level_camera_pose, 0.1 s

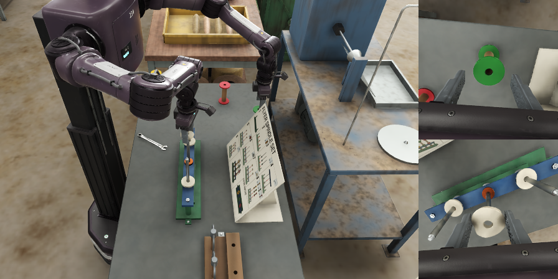R -62 876 876, 0 100 0, -28 0 -96, 49. L 248 984 1189, 0 100 1, 2 1 -100, 69. Base. Camera 1124, 1 72 70, 100 -2 0
R485719469500600500472500404049 L562746547500600501502501400069 B500500500

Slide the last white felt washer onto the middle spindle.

R485720469
